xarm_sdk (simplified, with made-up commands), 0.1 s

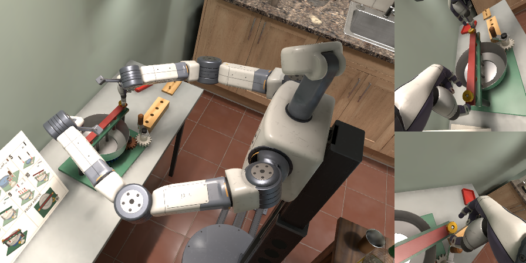R 670 -87 219, 0 0 -100, 59 -81 0, 28, tips 15 17 124, 15 76 126, 6 44 74, -10 40 66, -21 39 60. L 686 184 219, 0 -1 -100, -41 91 0, 28, tips 15 -17 124, 15 -76 125, 6 -43 74, -10 -40 66, -22 -39 60. Base. Camera 154 828 1227, 14 -66 -74, -91 -38 17
right.set_servo_cartesian([669.8, -86.8, 219.1, 179.8, 0.2, 36.3])
right.set_gripper_position(244)
right.move_thumb(14.9, 17.4, 124.2)
right.move_index(15.0, 76.3, 125.6)
right.move_middle(6.0, 43.5, 74.3)
right.move_ring(-9.9, 40.2, 66.1)
right.move_little(-21.4, 39.1, 59.5)
left.set_servo_cartesian([686.2, 183.5, 219.1, -179.8, -0.3, -155.7])
left.set_gripper_position(244)
left.move_thumb(14.7, -17.1, 124.5)
left.move_index(15.0, -75.9, 125.1)
left.move_middle(6.4, -43.5, 74.4)
left.move_ring(-9.8, -40.0, 66.1)
left.move_little(-21.6, -39.0, 59.6)
base.move(0.0, 0.0, 0.0)

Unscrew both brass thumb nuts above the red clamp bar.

right.set_servo_cartesian([670.0, -87.4, 214.7, 179.8, 0.2, 36.4])
right.set_gripper_position(245)
right.move_thumb(15.3, 17.3, 124.2)
right.move_index(14.7, 76.2, 125.5)
right.move_middle(6.0, 43.3, 74.6)
right.move_ring(-9.9, 40.3, 66.3)
right.move_little(-21.2, 39.1, 59.8)
left.set_servo_cartesian([686.1, 183.4, 214.9, -179.9, -0.2, -155.6])
left.set_gripper_position(245)
left.move_thumb(14.8, -17.0, 124.5)
left.move_index(15.0, -76.1, 125.2)
left.move_middle(6.4, -43.6, 74.8)
left.move_ring(-9.9, -40.1, 66.2)
left.move_little(-21.4, -39.0, 59.6)
base.move(0.0, 0.1, 0.0)
